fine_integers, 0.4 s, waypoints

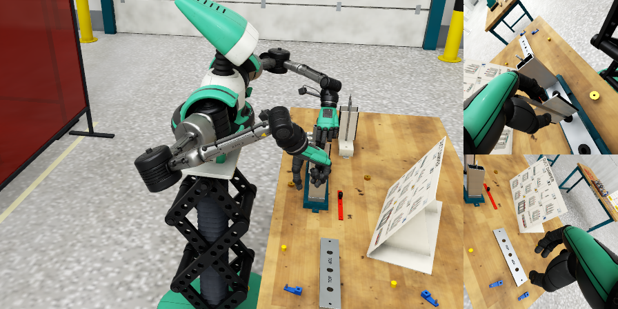R 310 -430 353, -2 0 -100, 82 58 -1, 32, tips 15 23 124, 24 71 125, 6 70 125, -10 40 66, -22 39 60. L 355 125 181, -1 0 -100, 2 100 0, 21, tips 15 -29 125, 24 -65 125, 7 -65 126, -10 -41 65, -22 -39 60. Base. Camera 289 -1487 1012, -14 86 -49, 99 16 0
31036,-43008,35267,-14380,-27775,135,3223,1525,2326,12422,2368,7054,12487,602,7044,12492,-1022,4036,6566,-2167,3879,5973,35487,12533,18101,-333,-31289,-5,2085,1481,-2883,12481,2364,-6459,12501,678,-6476,12589,-1022,-4089,6536,-2158,-3862,5955,0,0,0

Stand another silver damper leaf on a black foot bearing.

31038,-43001,35269,-14379,-27775,136,3238,1527,2333,12422,2366,7058,12485,601,7048,12488,-1031,4071,6542,-2141,3876,5982,35499,12531,19326,-332,-31289,-5,2100,1465,-2897,12480,2363,-6467,12499,675,-6484,12586,-1026,-4045,6563,-2130,-3869,5969,1,6,1
